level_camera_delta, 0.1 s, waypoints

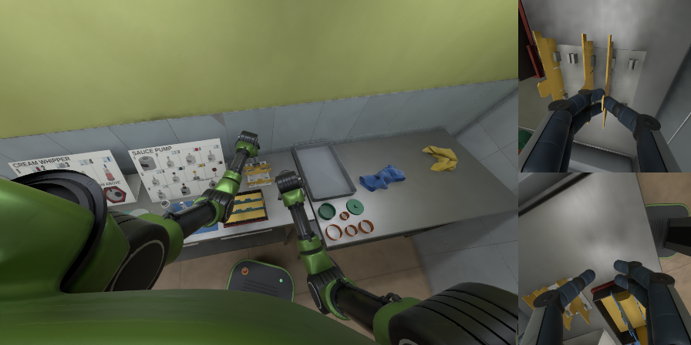R 115 769 373, 0 100 -1, -16 -1 -99, 26, tips 0 -22 145, 12 21 146, -12 21 146. L -16 819 588, 19 97 -16, -14 19 97, 0, tips 0 5 144, 12 -8 146, -12 -8 147. Base. Camera 882, 0 84 54, 100 0 0

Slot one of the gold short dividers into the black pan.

R500488500t500500500i500500500m500501500 L500488500500499501500t500475484i500519490m500521489 B500501500
